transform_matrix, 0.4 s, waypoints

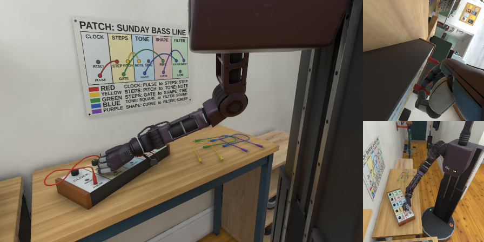R 445 -203 60, 93 -7 -37, 8 100 0, 1, tips 13 29 90, 15 46 92, 5 38 53, -8 36 46, -19 35 42. Base. Camera 80 314 378, 18 -94 -28, -98 -18 -2
matrix: -0.369 0.076 0.926 0.445 0.031 0.997 -0.069 -0.203 -0.929 0.004 -0.370 0.060; gripper: 0.001; thumb: 0.013 0.029 0.090; index: 0.015 0.046 0.092; middle: 0.005 0.038 0.053; ring: -0.008 0.036 0.046; little: -0.019 0.035 0.042
base: 0.000 0.000 0.000

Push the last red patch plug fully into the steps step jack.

matrix: -0.370 0.077 0.926 0.445 0.031 0.997 -0.071 -0.204 -0.929 0.003 -0.371 0.059; gripper: 0.014; thumb: 0.014 0.022 0.090; index: 0.014 0.058 0.091; middle: 0.005 0.038 0.058; ring: -0.008 0.035 0.051; little: -0.018 0.033 0.046
base: 0.000 0.000 0.001
